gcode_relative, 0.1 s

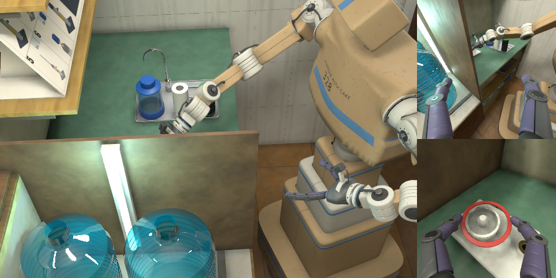R 692 -138 70, 82 25 -51, 28 -96 -1, 89, tips 0 -53 146, 0 53 147. L 337 251 274, 38 -83 -41, -91 -42 1, 126, tips 0 75 146, 0 -74 147. Base. Camera 878 1013 1463, -22 -63 -75, -93 36 -3

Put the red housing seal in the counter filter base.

T1 G91 G1 X2.0 Y3.0 Z-2.3 A0.0 B-0.2 C-0.2 S74.3
